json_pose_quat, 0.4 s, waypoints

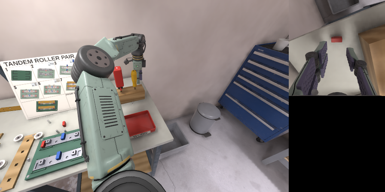R 840 -179 69, 0 1 -100, -93 36 0, 37. Base. Head -18 43. Camera 235 -26 487, 70 -23 -68, -31 -95 0
{"arm": {"position": [0.840, -0.179, 0.069], "rotation": [0.002, -0.568, 0.823, 0.004], "gripper": 0.037}, "base": [0.000, 0.000, 0.000], "head": [-0.313, 0.742]}

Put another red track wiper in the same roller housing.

{"arm": {"position": [0.835, -0.191, 0.027], "rotation": [-0.001, -0.571, 0.821, 0.001]}}
